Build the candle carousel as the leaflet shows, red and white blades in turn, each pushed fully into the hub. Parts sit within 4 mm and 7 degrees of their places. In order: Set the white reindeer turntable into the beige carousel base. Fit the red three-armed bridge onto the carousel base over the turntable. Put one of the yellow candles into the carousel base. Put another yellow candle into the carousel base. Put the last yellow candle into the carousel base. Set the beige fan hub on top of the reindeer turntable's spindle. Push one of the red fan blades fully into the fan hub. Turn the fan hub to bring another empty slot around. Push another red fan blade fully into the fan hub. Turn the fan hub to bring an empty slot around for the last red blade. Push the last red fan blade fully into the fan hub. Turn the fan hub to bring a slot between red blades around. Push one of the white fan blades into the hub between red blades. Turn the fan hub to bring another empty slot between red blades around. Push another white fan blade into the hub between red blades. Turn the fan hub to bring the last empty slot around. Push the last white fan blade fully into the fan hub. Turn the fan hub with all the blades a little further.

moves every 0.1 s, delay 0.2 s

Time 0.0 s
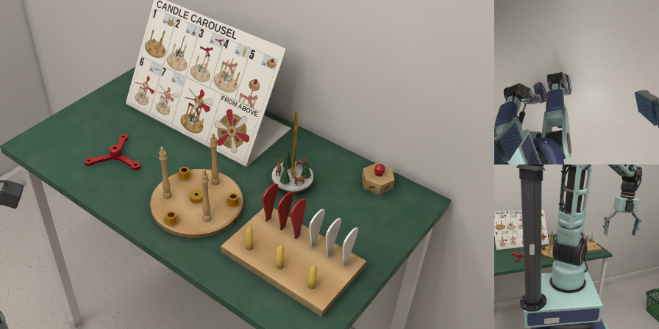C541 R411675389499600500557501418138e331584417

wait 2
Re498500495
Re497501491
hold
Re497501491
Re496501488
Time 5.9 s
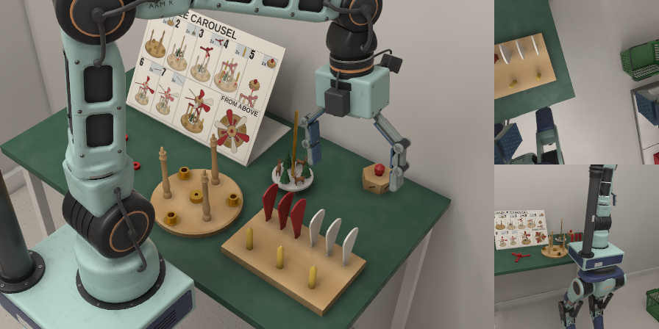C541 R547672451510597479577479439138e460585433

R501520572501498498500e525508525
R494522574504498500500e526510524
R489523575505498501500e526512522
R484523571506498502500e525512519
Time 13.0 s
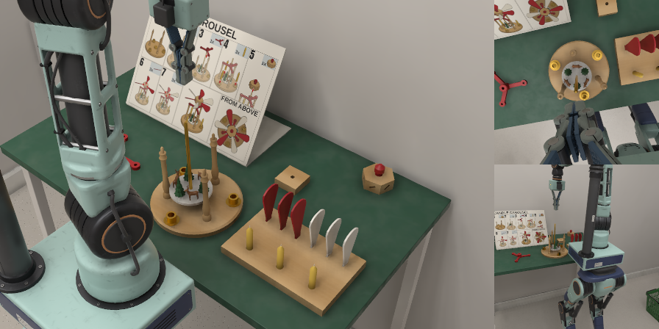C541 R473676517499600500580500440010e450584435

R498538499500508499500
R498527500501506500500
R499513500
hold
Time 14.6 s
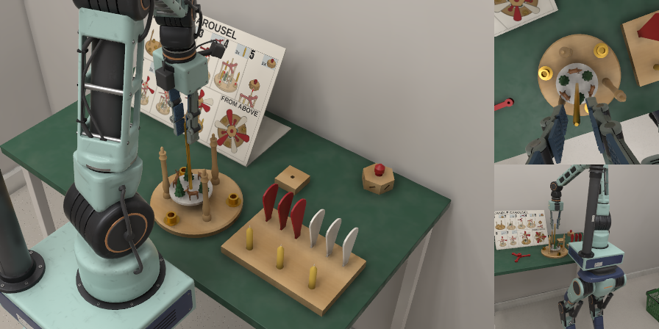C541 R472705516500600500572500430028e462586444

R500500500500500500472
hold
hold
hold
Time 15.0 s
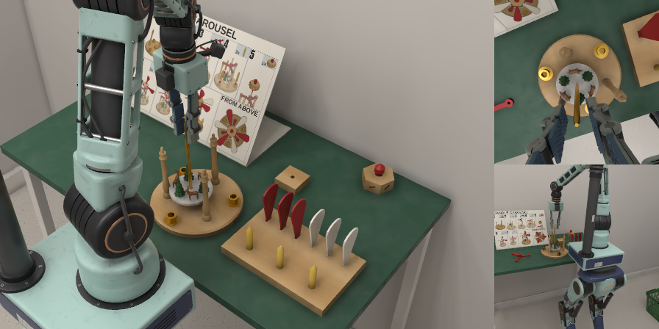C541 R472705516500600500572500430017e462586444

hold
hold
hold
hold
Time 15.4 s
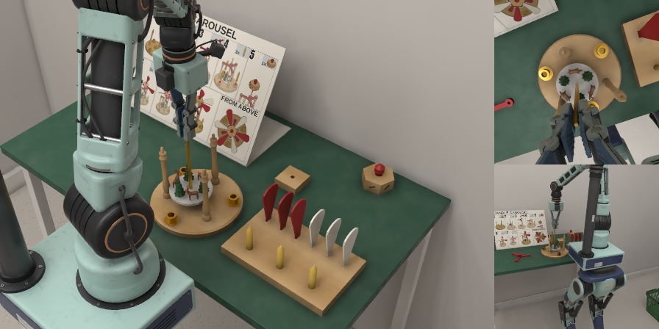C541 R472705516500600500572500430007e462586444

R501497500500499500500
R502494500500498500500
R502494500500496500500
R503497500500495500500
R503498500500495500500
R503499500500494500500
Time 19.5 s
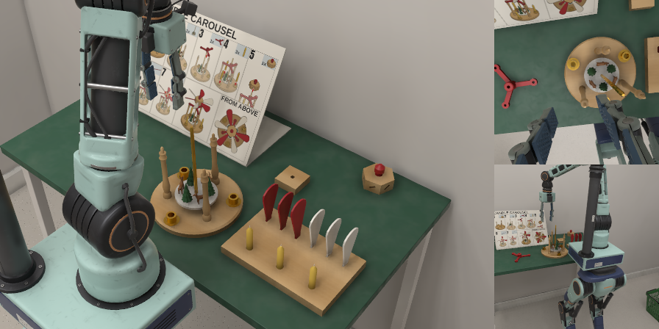C541 R455694532501600500587499450055e463588450

R467533525501498501500
R467536524501498500500
R470537523501498500500
R471538523501498501500
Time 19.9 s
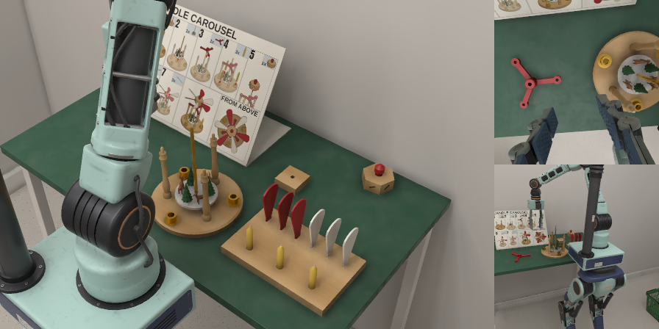C541 R440709543501600499588499453055e468596469

R472539523501498501500
R473540522501498500500
R474542521501497500500
R479542518501497501500e492529531
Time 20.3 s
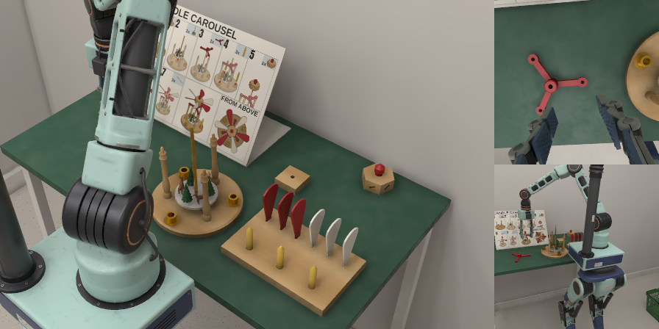C541 R428726553501600499590499456055e464607487

R483543514501498501500e493528527
R491536509e494522519
R496526504502499500500e496513511
R500513501
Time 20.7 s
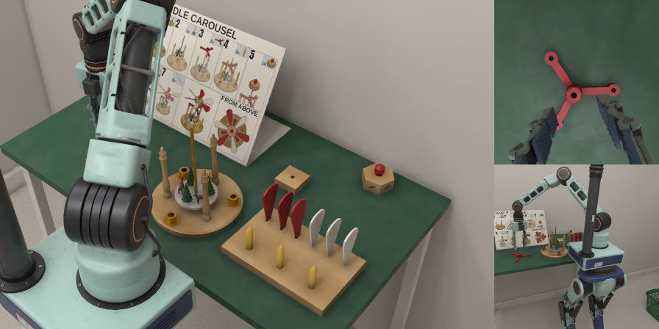C541 R422743558500600499591500458055e460619499

R501504500
R501500499500500500500
R500500500
hold
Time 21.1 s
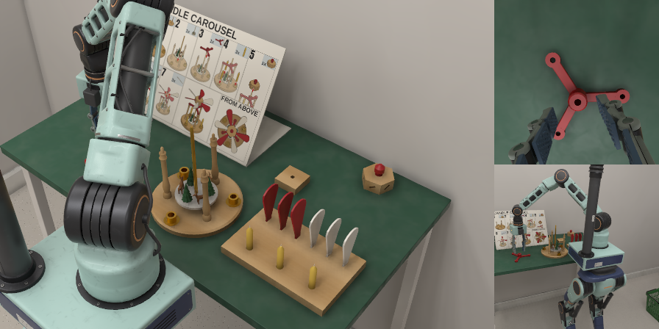C541 R422745558500600500591500458055e460621500

R500502500500500500487
R502508501
R503515502
R502518502
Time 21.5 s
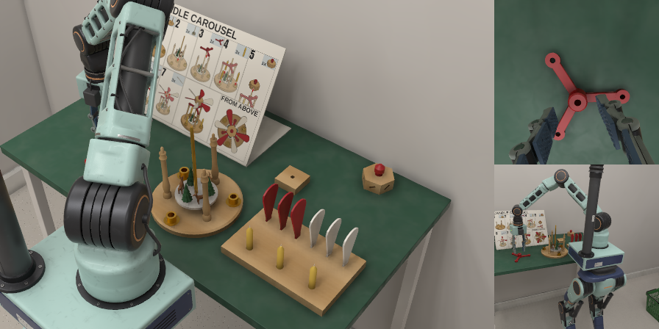C541 R422746558500600500591500458045e460622501

R501517501
R500511500
hold
hold
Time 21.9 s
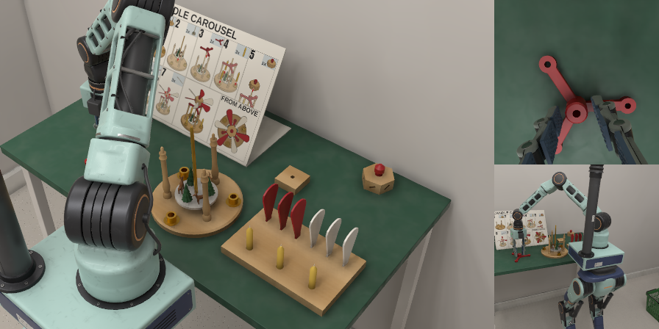C541 R423753559500600500591500458042e459625503

hold
R501500500500500500460
R500500500500500500460
R500500500500500500460
R500500500500500500463
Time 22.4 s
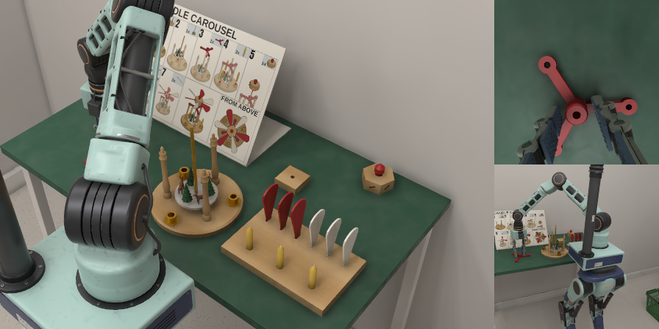C541 R423753559500600500591500458031e459625503

hold
hold
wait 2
R500490500
R502477498500501500500
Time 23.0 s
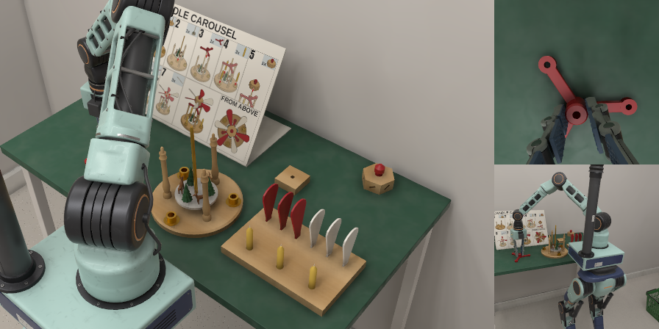C541 R423753559500600500591500458026e459625503

R507464494500503500500
R512456490500505500500
R519454485499508500500
R523456481499509500500e515470467
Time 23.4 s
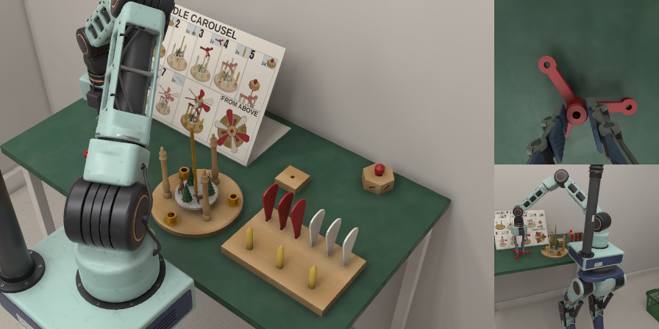C541 R426738556500600501589500454026e462615495

R526456479499509500500
R526456479499509500500
R523455480499509500500
R522454481498509500500
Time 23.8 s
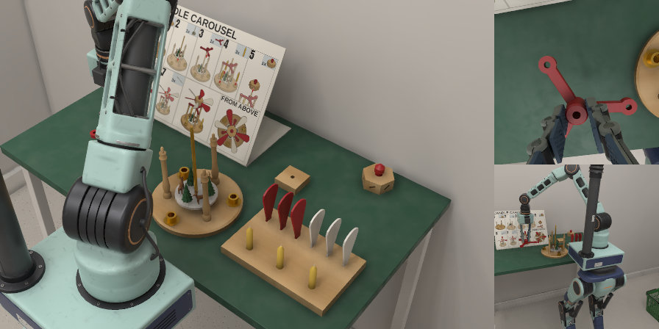C541 R436719548500600501582501443026e467602479

R522454481498509500500
R523455481499509500500
R526459478499509500500
R531465475499509500500
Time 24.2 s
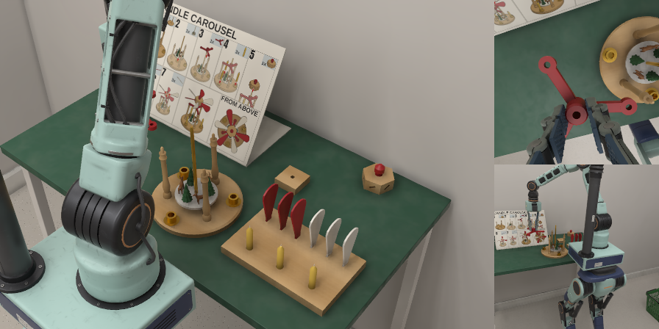C541 R445701540500600500574500433026e465591461

R538477471499510500500
R541489468499510500500
R541501468499508500500
R539508470499505500500
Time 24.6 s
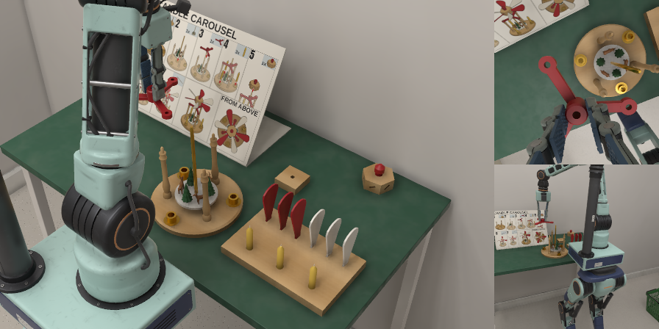C541 R459688529499600501564501423026e458586444

R529512479
R518513487499501499500
R508509494
hold
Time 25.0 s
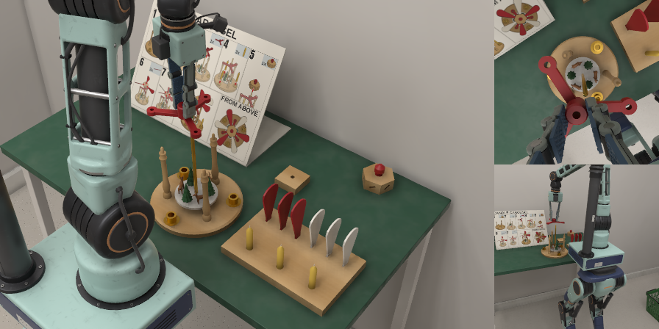C541 R474692517499600500559501419026e456585439

hold
hold
R501504501
R501508501
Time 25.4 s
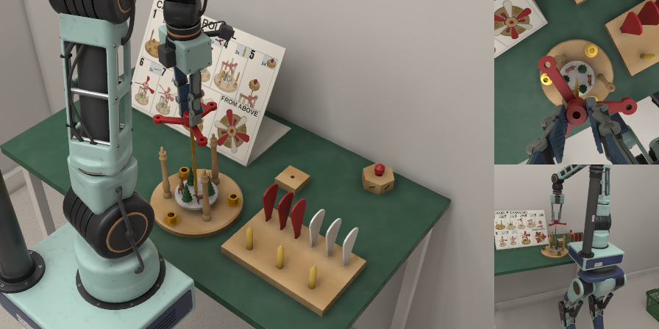C541 R475693516500600500558500419026e456585440

R500512501
R500514500
R500521500
R500526500
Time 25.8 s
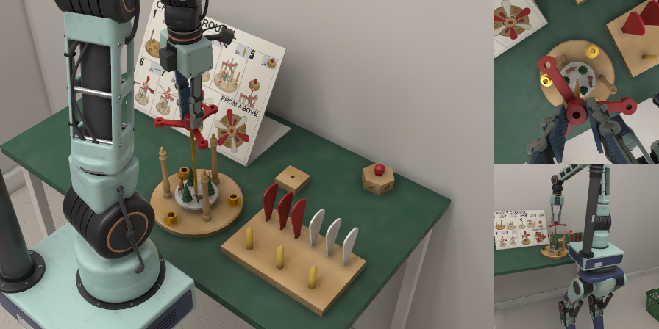C541 R475697517500600499558500419026e459585442

R500527500
R500523500
R500518500
R499514500
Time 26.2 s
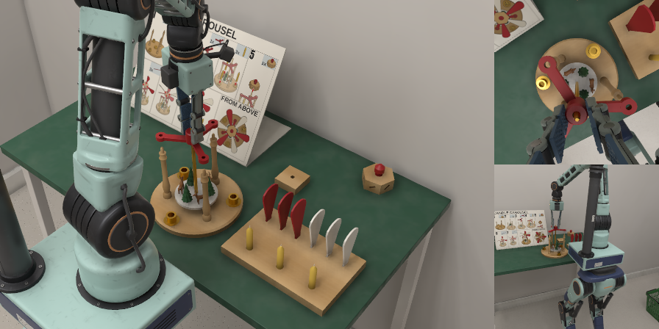C541 R475709517500600499558500419026e464587447

R500511500e509503505
R500510500
R500506500
R500502500
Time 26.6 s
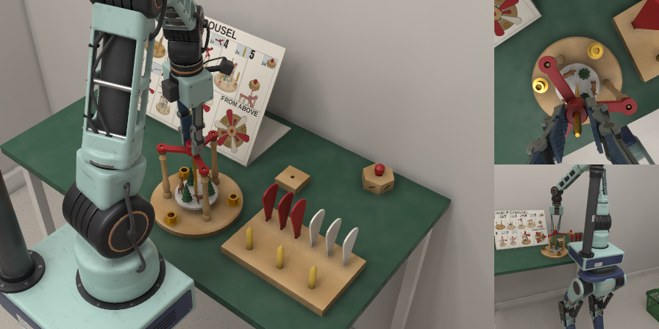C541 R475714517500600499558500419026e467588450

hold
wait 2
R500500500500500500513
hold
hold
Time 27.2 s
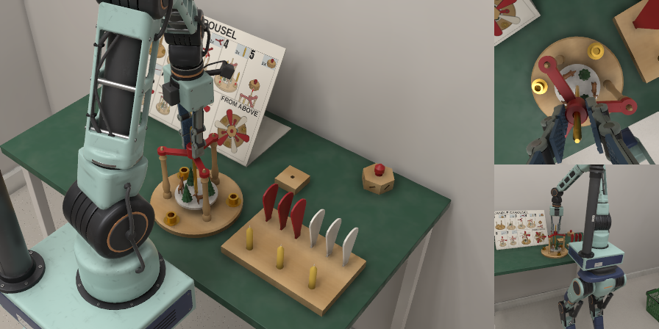C541 R475715517500600500559500419027e467588450

hold
hold
hold
R500491500
R500480500
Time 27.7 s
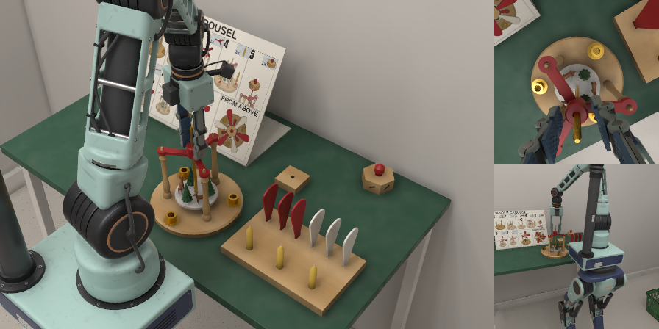C541 R475715517500600500558500419040e467588450

R500469500500500500503
R500464499
R502465498
R505468494500499500500
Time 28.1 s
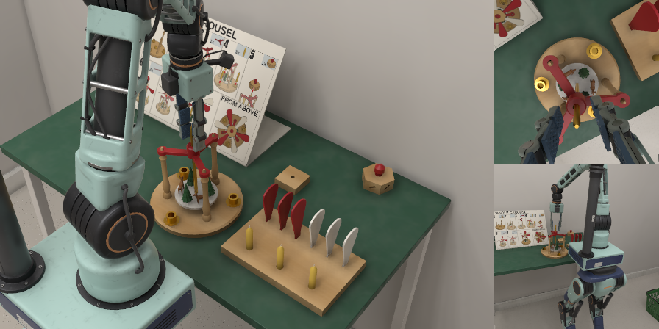C541 R475705517500600500558500419043e461586443

R514474483500497500500
R523481473500495500500
R528493466499494500500
R531505464499494500500
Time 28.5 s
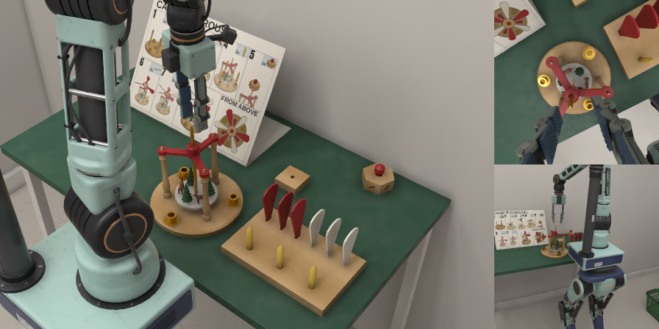C541 R479692511500600501561501421043e452584435

R529518466499494499500
R527528468499494499500
R524534471499494499500
R522537473499495499500
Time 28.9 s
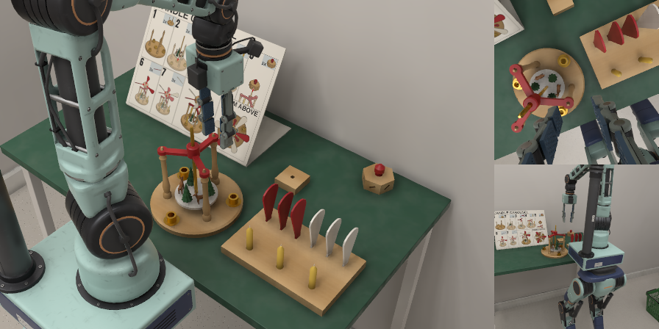C541 R491696496500600500568501427043e449584432

R520539474500495499500
R518540476500495499500
R515541480500495499500
R512540486500496499500
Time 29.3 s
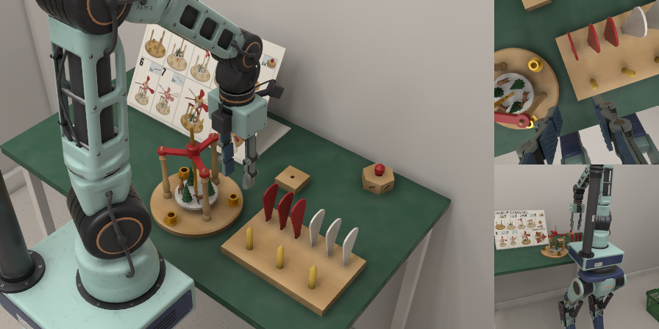C541 R502715483499600500575501433043e459585435

R506533493
R502524497500499500500
R500512500
hold
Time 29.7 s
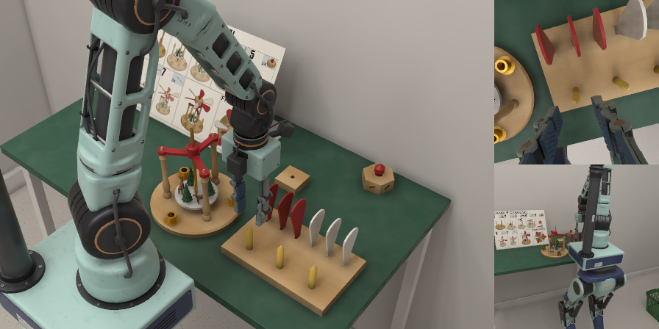C541 R505729479499600500577501436043e472587441

hold
R500500500
R500501500500500500485
R499507500
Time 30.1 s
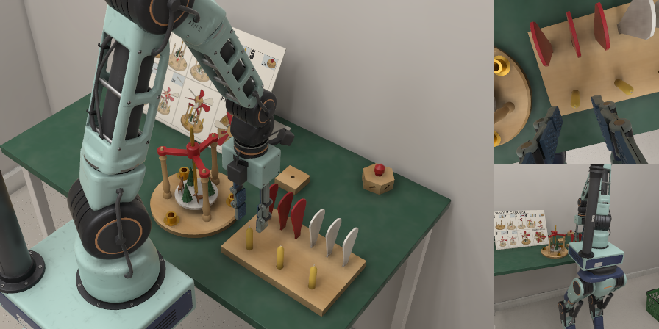C541 R505731479500600500577501437043e472588441

R498514500
R498521501
R498524501
R499521500
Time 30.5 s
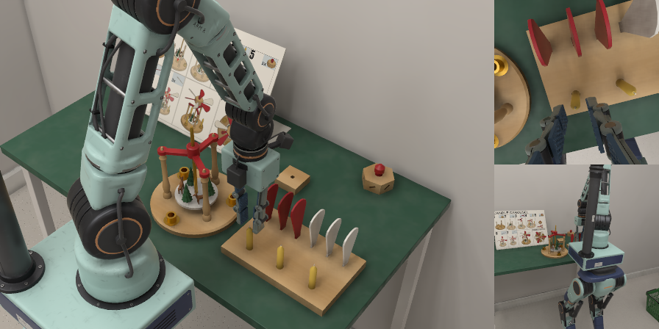C541 R504736479499600500577501437028e477590445

R500516500
R500509500
hold
hold
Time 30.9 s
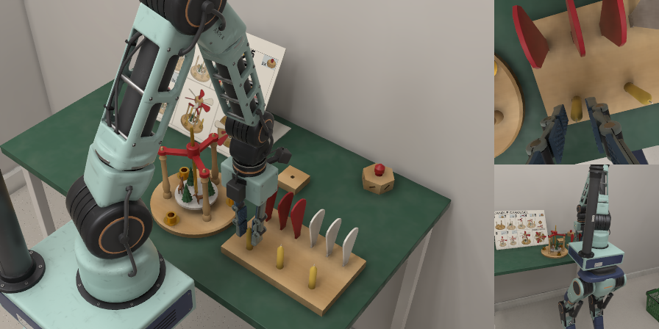C541 R504743479499600500578501437028e483593450

hold
R501500500500500500472
hold
R500500500
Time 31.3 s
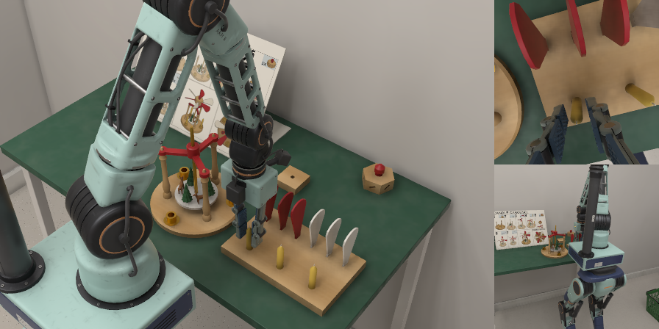C541 R504744479500600500577500437028e483593450

hold
hold
hold
hold
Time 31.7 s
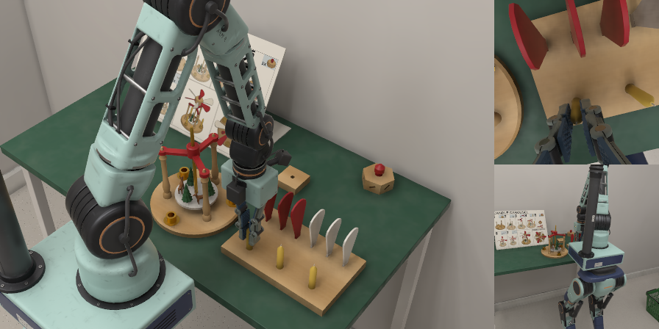C541 R504744479500600500577500437013e483593450

hold
R500491500
R500482501
R498477506
R496475514
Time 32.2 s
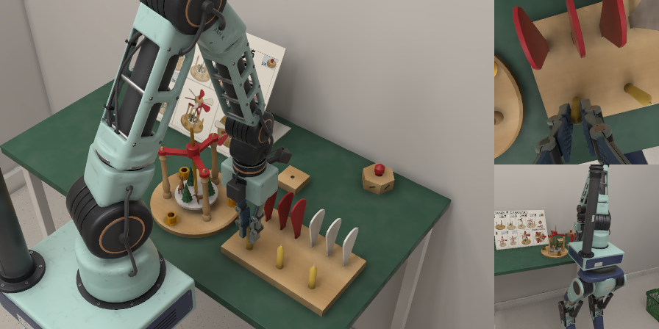C541 R504738479500600500577500437013e480591447

R494470522499498500500
R492465529500497500500
R489463533500495500500
R488464533500493501500
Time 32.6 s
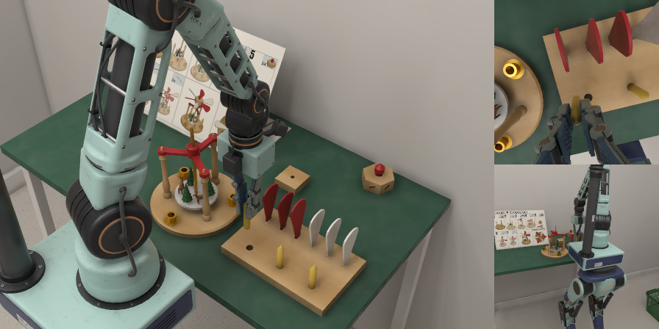C541 R501724490501600500579500439013e470587443

R487465534500492501500
R486466535500491501500
R483468536500491501500
R481470536500490500500
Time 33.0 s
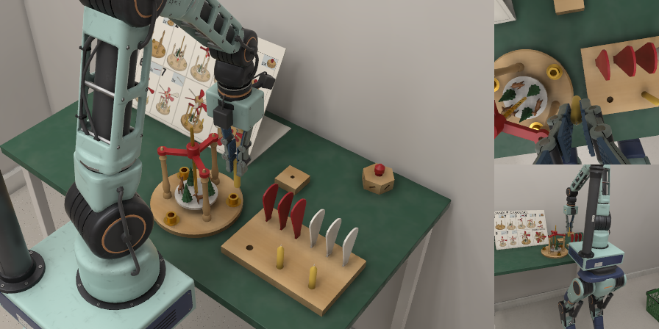C541 R495709505500600500586500450013e464586442

R476475536500489500500
R472482537500487501500
R467493536500485501500e511505517
R465505533501484501500e513507520
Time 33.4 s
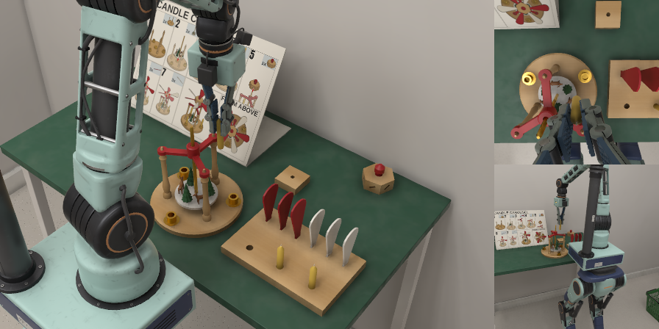C541 R486699519500600499593500464013e464587446

R466519529501484501500
R469531523501484500500
R476541517501486500500
R483546511501488501500
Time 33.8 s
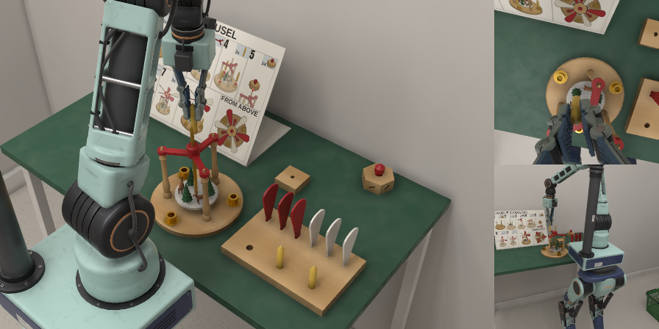C541 R472706532500600499599500487013e470591457

R491547506501492501500
R495545503501495500500
R498536502
R500525500
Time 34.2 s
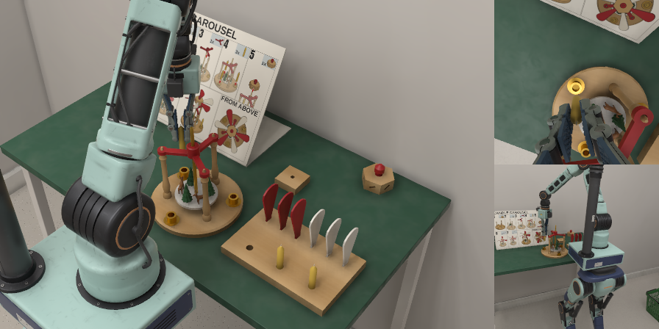C541 R467727535499600499600501501013e475599470

R500512499
R500504499
hold
hold
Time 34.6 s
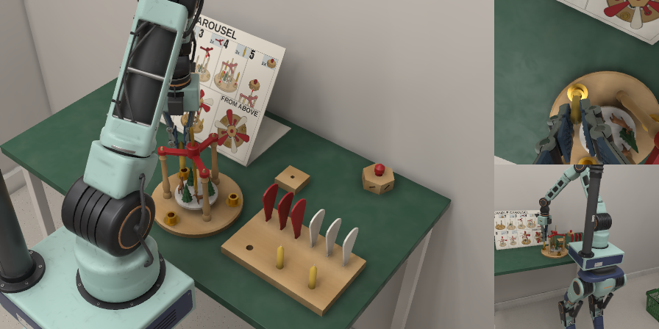C541 R466734535499600500600501501013e476601474

R501503501
R502507501500500499500
R501510501
R500510500
R500510500
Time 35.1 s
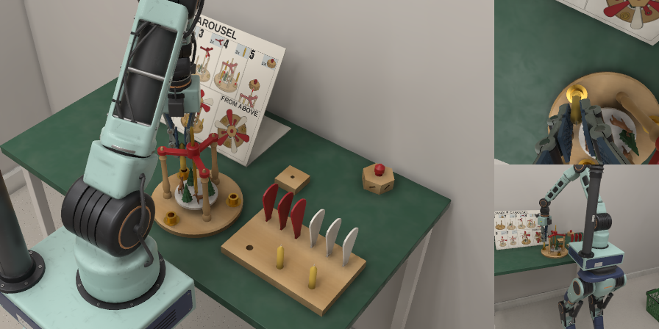C541 R467736536500600500600500501013e476602476

R500510500
R500506500
hold
hold
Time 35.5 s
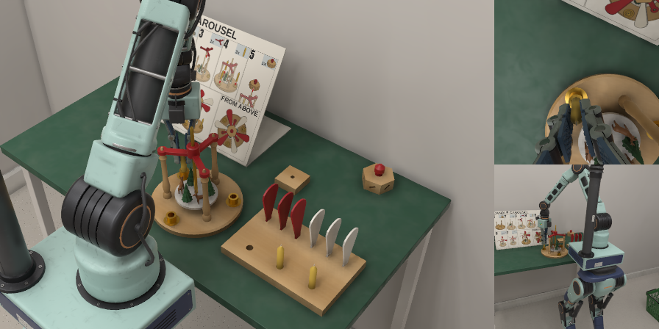C541 R467740536500600500600500501013e477604478

R500501500500500500513
hold
hold
hold
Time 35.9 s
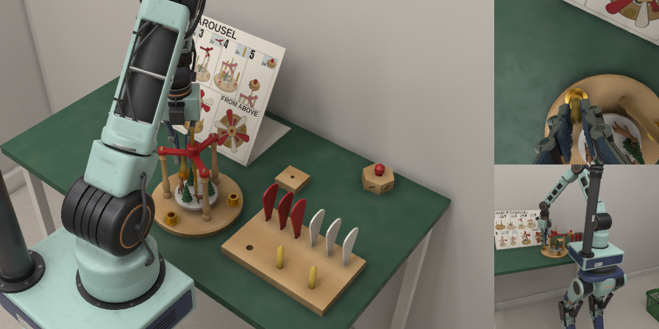C541 R467740536500600500600500501021e477604478

hold
hold
R500489500500500500516
R500477500
R501465500
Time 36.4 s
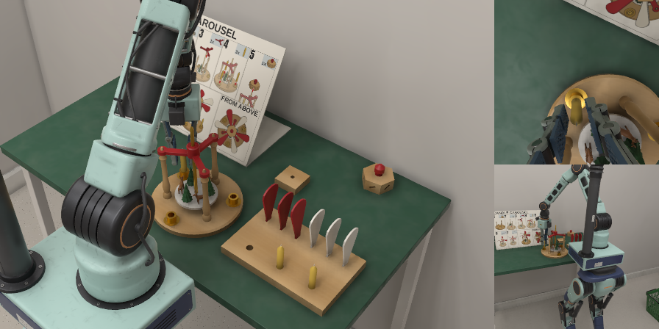C541 R467739536500600500600500501026e476603477

R501457499
R505450497500502500500e495482469
R510450494500505500500
R520456489499509500500
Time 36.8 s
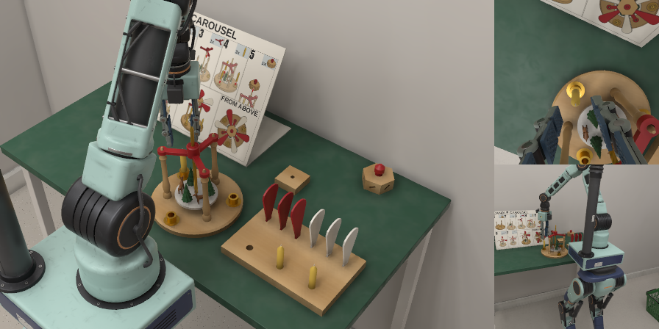C541 R468720535501600501600499500042e474596466

R528462484499512501500
R537474478499514501500
R543486471499515500500
R542495466499516500500
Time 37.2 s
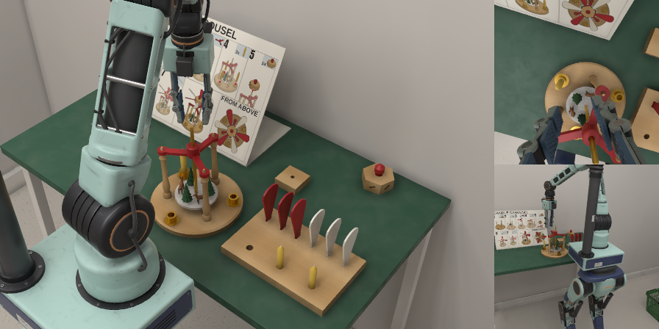C541 R482703527500600500598500480042e470590453

R539500462500517500500
R535507458500516500500
R530512456499514500500
R527517456499512499500
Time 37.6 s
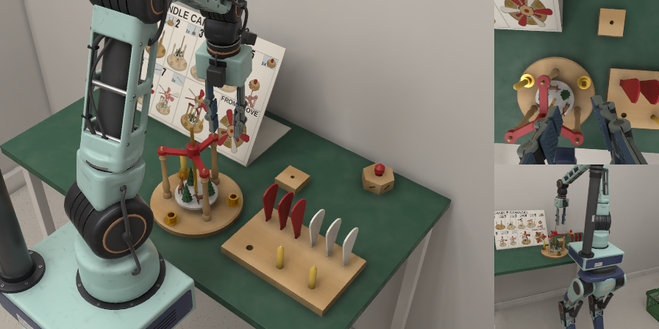C541 R498704510499600501590501457042e466587443

R525520455499510499500
R523522455499509500500
R523524455500509499500
R522525457500508499500
